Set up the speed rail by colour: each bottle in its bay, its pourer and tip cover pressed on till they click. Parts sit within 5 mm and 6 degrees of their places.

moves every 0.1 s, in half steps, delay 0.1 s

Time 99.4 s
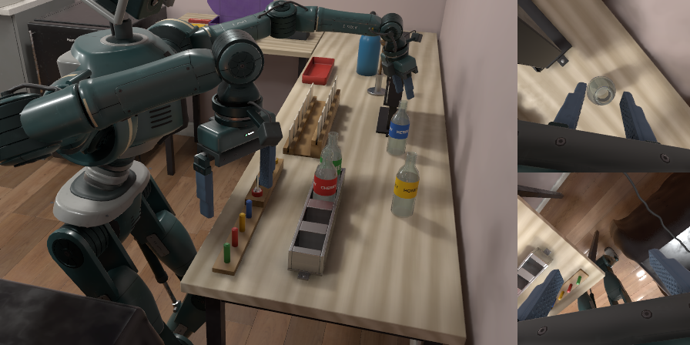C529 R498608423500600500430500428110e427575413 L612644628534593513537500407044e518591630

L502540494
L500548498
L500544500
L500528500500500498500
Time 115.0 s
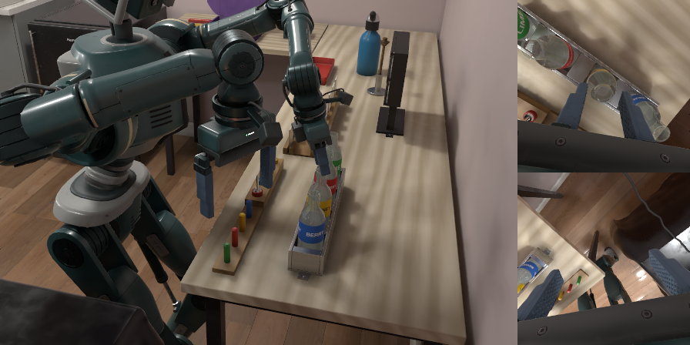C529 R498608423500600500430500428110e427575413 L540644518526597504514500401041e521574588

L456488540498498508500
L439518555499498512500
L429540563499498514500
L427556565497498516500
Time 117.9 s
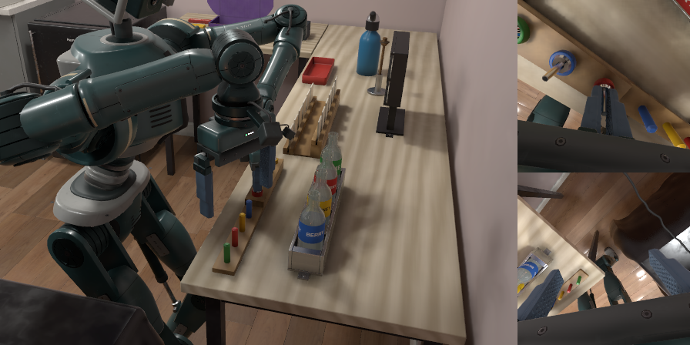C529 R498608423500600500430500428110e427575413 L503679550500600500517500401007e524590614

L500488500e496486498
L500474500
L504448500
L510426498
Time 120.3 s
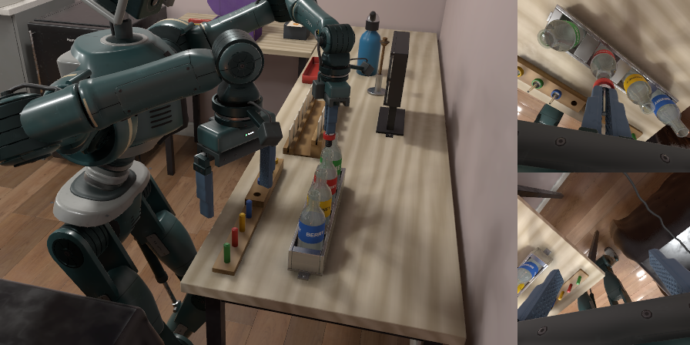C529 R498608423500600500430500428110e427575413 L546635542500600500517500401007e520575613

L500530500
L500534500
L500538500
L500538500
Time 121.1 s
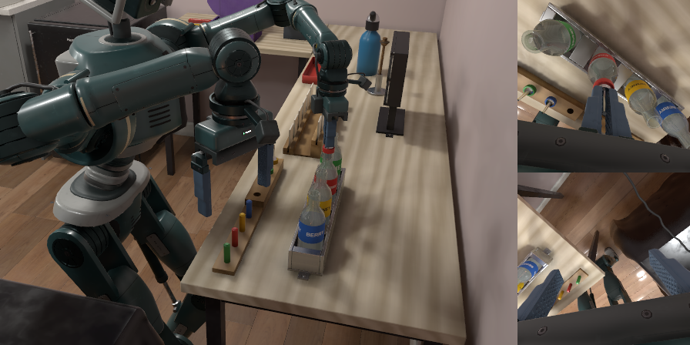C529 R497608424500600500430500428110e427575413 L546643541502600499517499401007e521578612

L500532500502500504500
L500518500
L500502500
L500490502
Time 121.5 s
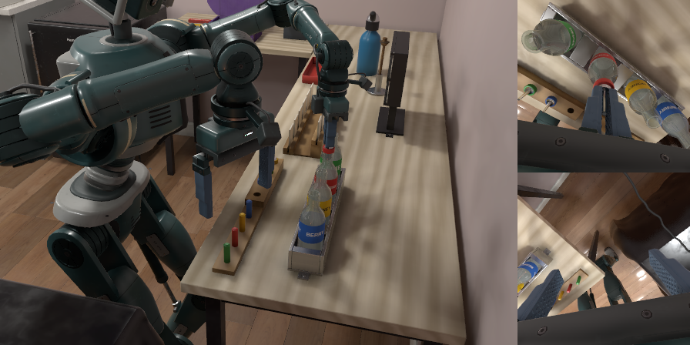C529 R497609423500600500430500428110e427575413 L546643541501600500517500401007e521578612

L498486502
hold
hold
hold
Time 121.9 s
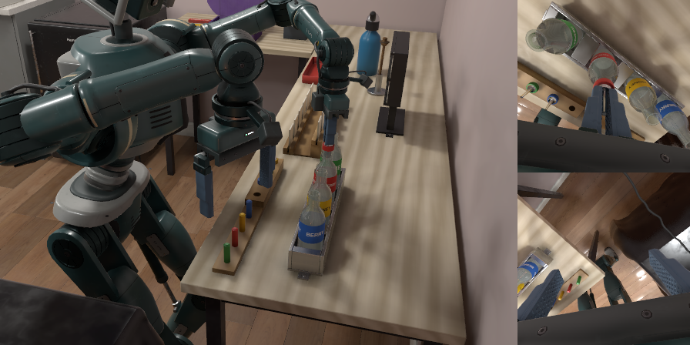C529 R498608423500600500430500428110e427575413 L546641542500600500517500401007e521578612

L502504498
L500510498500500500514
L500508498
hold
hold
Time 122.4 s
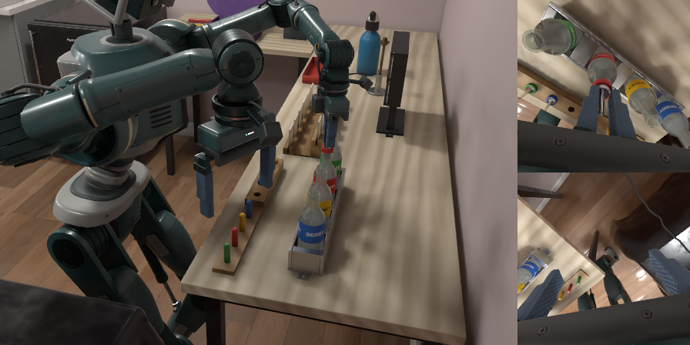C529 R498608423500600500430500428110e427575413 L546643541500600500517500401018e521578612

L500500500
L500490500e496488498
L500474500
L500450500
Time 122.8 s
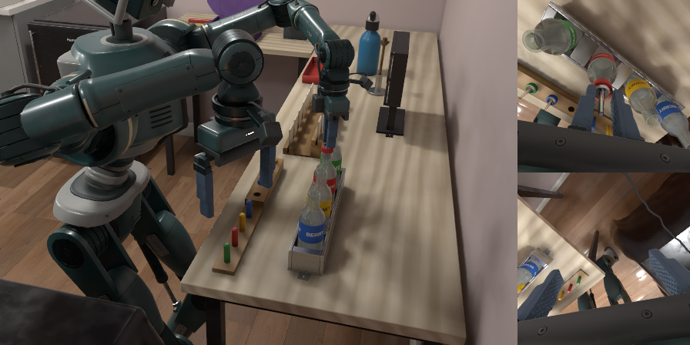C529 R498608423500600500430500428110e427575413 L546642541500600500517500401021e521577612

L498432500
L496432504
L487448511
L473480531
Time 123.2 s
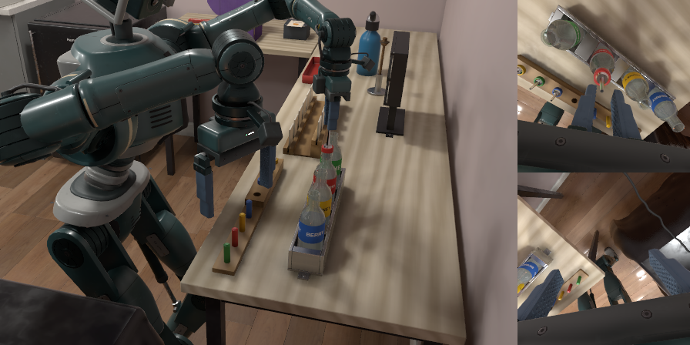C529 R498608423500600500430500428110e427575413 L546629541500600500517500401021e519573612

L458510548
L449538558e481508565
L447556558
L449564556
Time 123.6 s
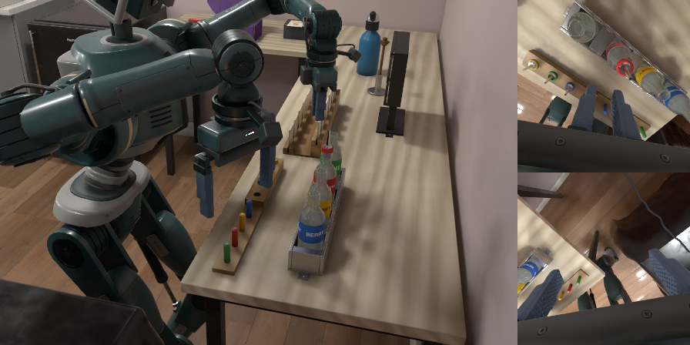C529 R498608423500600500430500428110e427575413 L538630550500600500517500401021e515572623

L449568556
L449570556
L449570554
L451570554e476532551
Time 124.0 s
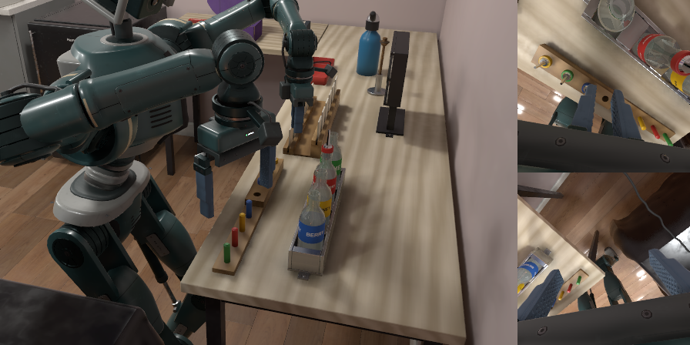C529 R498608423500600500430500428110e427575413 L526644562500600500517500401021e511579636

L451570554e474534547
L454566550e474534545
L458558544
L470542533
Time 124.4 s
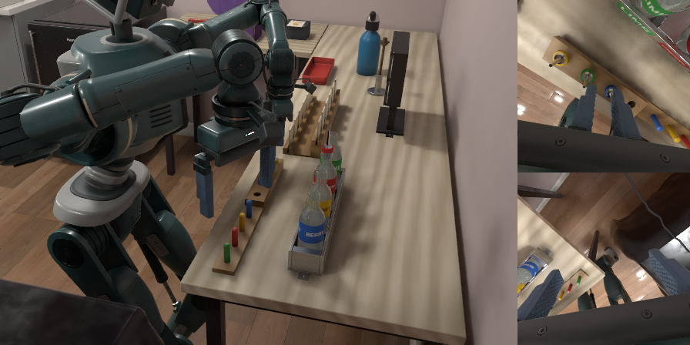C529 R498608423500600500430500428110e427575413 L516659574500600500517500401021e506587647

L481526521
L492512510
hold
hold
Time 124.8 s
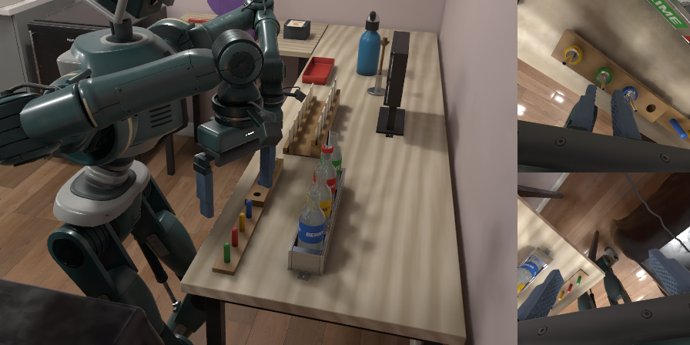C529 R498608423500600500430500428110e427575413 L511666579500600500517500401021e503591651

L500506498
L498518498
L498534500
L498544500
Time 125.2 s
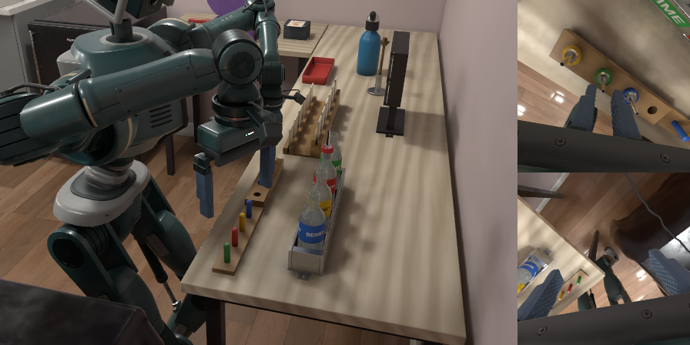C529 R498608423500600500430500428110e427575413 L511668579500600500517500401021e503591651

L500546500
L500540500e508528496
L500530500
L500520500
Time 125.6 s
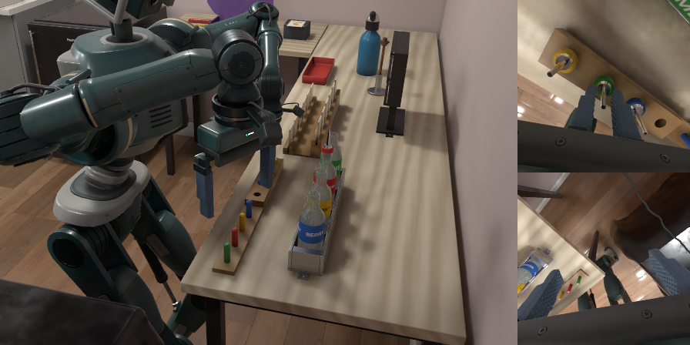C529 R498608423500600500430500428110e427575413 L511677579499600500517500401021e506596649

L500510500
hold
hold
L500498500500500500480
hold
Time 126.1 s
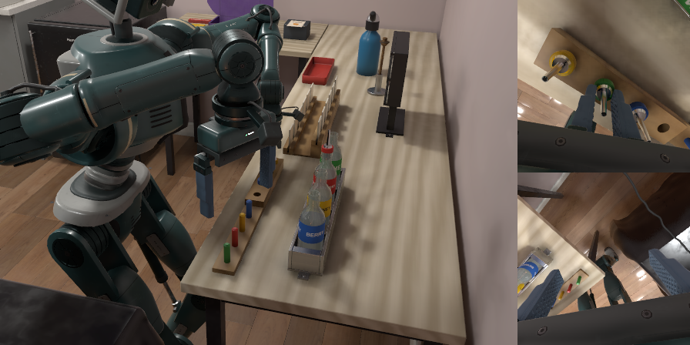C529 R498608423500600500430500428110e427575413 L511679579500600500517500401021e506598649

hold
hold
hold
hold
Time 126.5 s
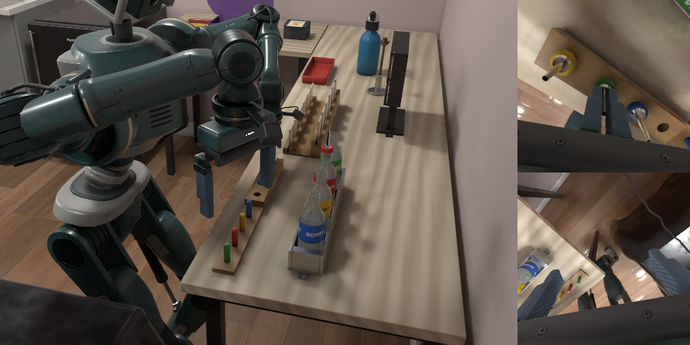C529 R498608423500600500430500428110e427575413 L511679579500600500517500401007e506598649

hold
L500488500
L500472500
L502448500
L506428498
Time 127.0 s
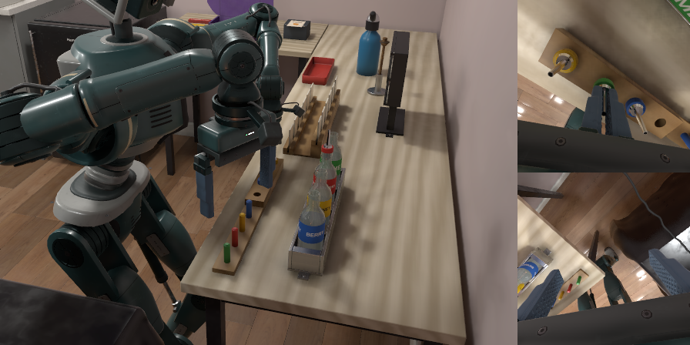C529 R498608423500600500430500428110e427575413 L511675579500600500517500401007e505597650

L522418493
L541416486
L557420481
L567426479e515462473
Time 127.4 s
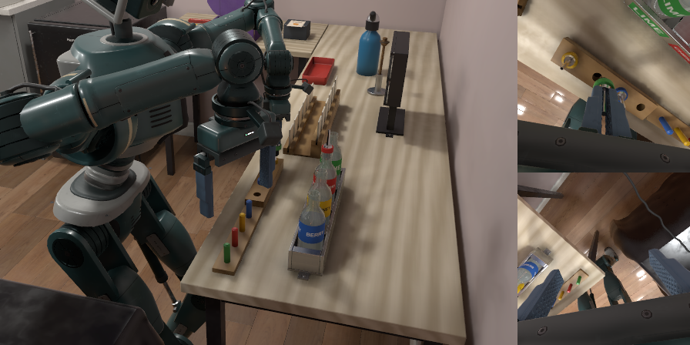C529 R498608423500600500430500428110e427575413 L517657577500600500517500401007e503591650

L571428477e518460467
L571430477
L573434475
L575438475
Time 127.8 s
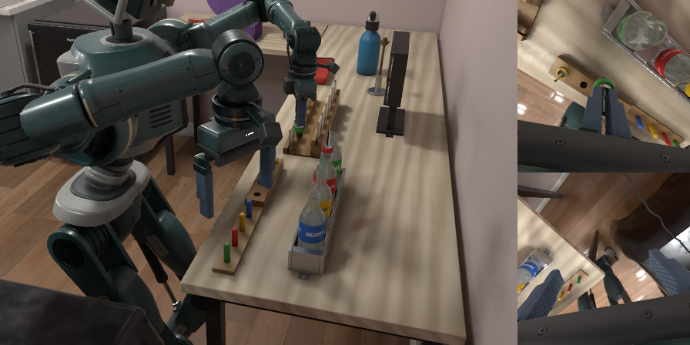C529 R498608423500600500430500428110e427575413 L532642572499600500517500401007e507583644

L575452475
L571466477
L555482485e518488465
L537492490e509490476
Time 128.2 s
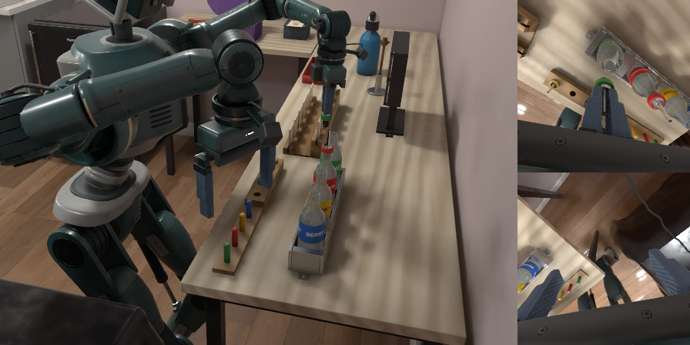C529 R498608423500600500430500428110e427575413 L548633567499600500517500401007e513579634

L518498495
hold
hold
hold
hold
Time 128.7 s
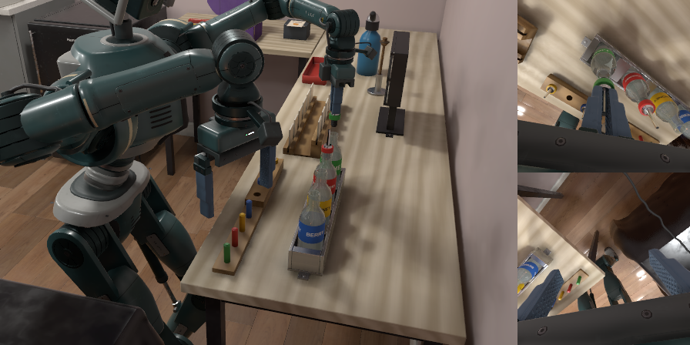C529 R498608423500600500430500428110e427575413 L552632566500600500517500401007e514578631

L500510500
L500522500
L502526500
L502526500
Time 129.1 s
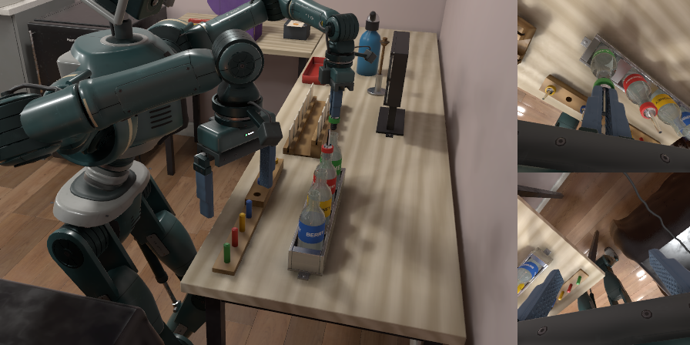C529 R498608423500600500430500428110e427575413 L551635566500600500517500401007e514579631

L500530500
L500534500
L500536500
L500538500
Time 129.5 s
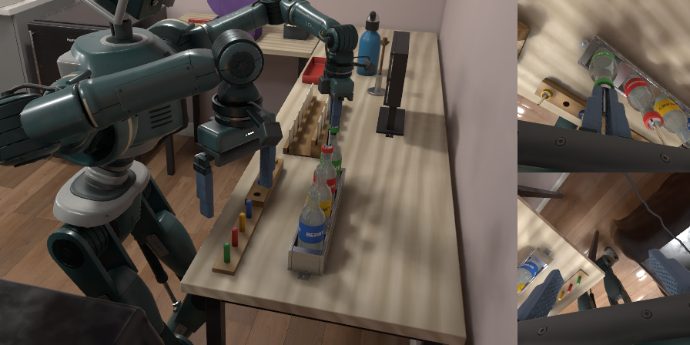C529 R498608423500600500430500428110e427575413 L552642566500600500517500401007e515582631

L500534500
L500544500
L500546502
L500544502
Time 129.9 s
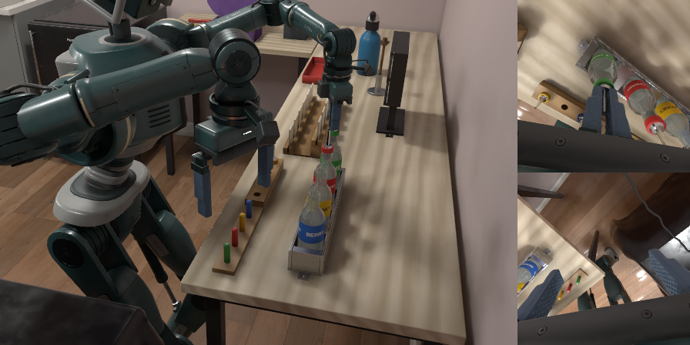C529 R497608423500600500430500428110e427575413 L552643566502600500517499401007e515583632

L500532502
L500516500
L500500500
L500488500e498488498
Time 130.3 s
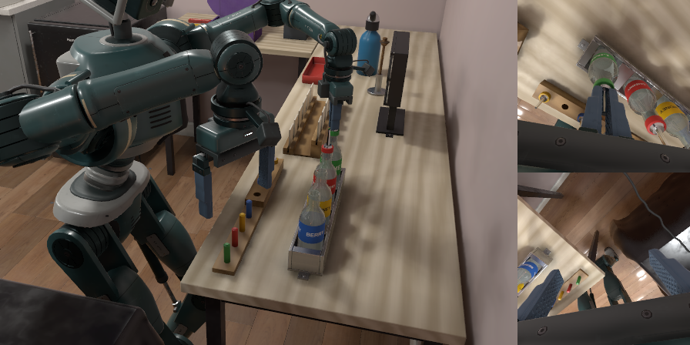C529 R497609423500600500430500429110e427575413 L552643566501600500517500401007e515583632

L498486500
R498500500 L498488498
hold
hold
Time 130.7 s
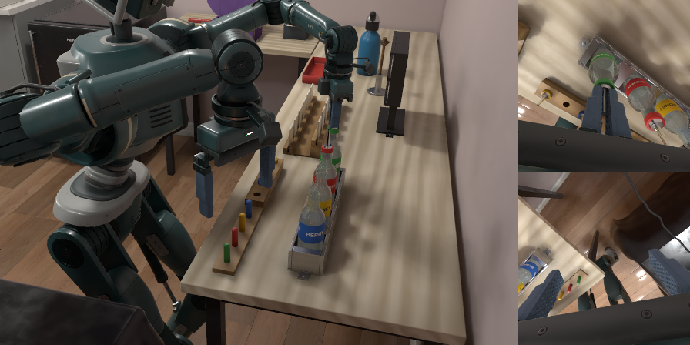C529 R498608423500600500430500428110e427575413 L552641566500600500517500401007e515582632

hold
L502506500
L502512500500500500514
L502510500
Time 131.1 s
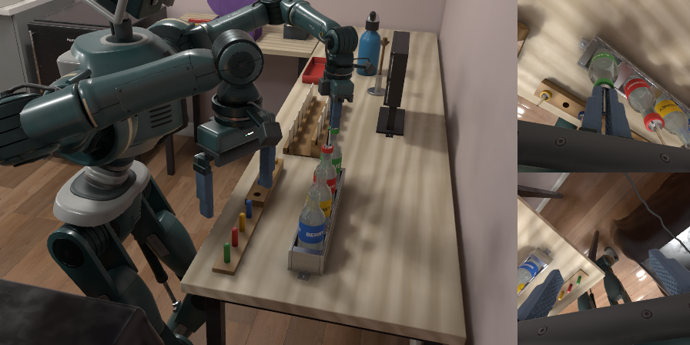C529 R498608423500600500430500428110e427575413 L552642566500600500517500401008e515582631

hold
hold
L500498500
L500486500
L500470500
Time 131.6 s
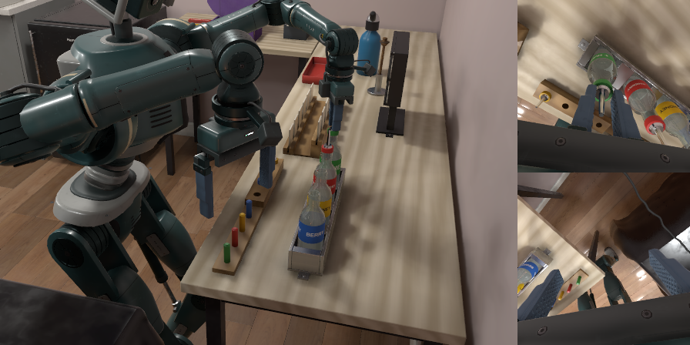C529 R498608423500600500430500428110e427575413 L552643566500600500517500401021e515582631

L498444500
L498426502
L490434506
L479458515
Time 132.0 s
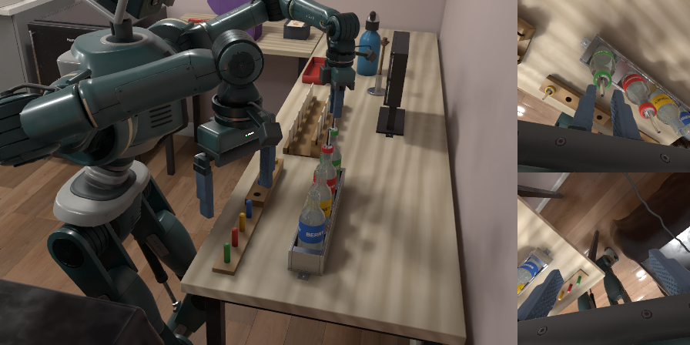C529 R498608423500600500430500428110e427575413 L552632566500600500517500401021e514579631

L461496530e474498539
L444530543e467512557
L436556549
L436570549
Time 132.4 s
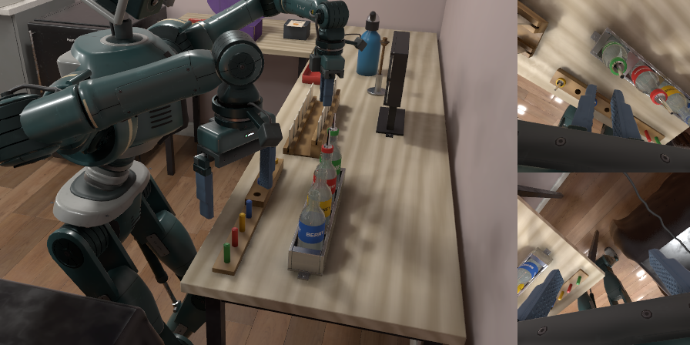C529 R498609423500600500430500428110e427575413 L544629572500600500517500401021e509578638

L438578547
L440580545
L440580545
L440580545
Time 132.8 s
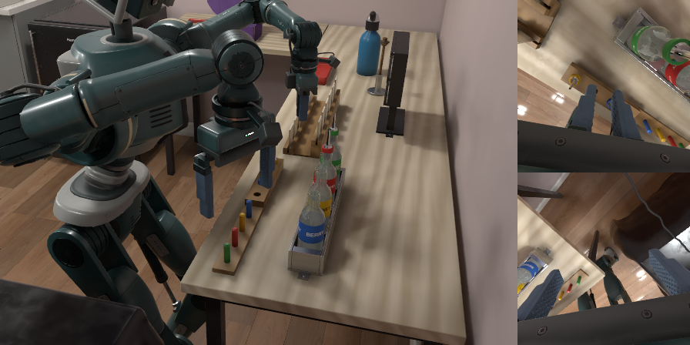C529 R498608423500600500430500428110e427575413 L530645582500600500517500401021e501588651

L444574541
L448566538
L463550528
L475532519
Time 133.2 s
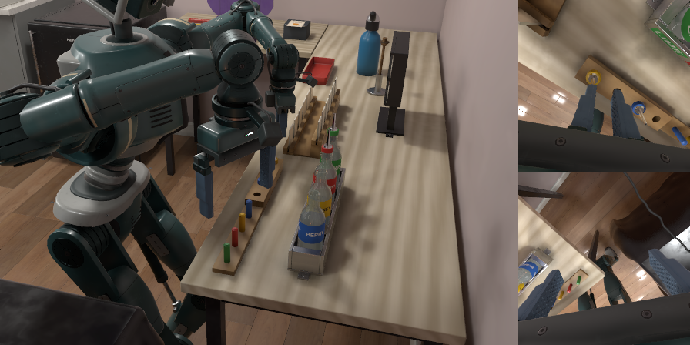C529 R498608423500600500430500428110e427575413 L518661591500600500517500401021e491597661

L490514510
L498504502
hold
L500500500
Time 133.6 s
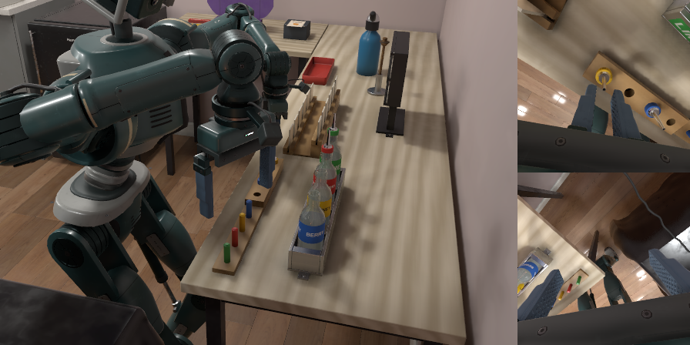C529 R498608423500600500430500428110e427575413 L515665593500600500517500401021e488600663

L500502500
L498508500
L498516498
L498532498e508498494
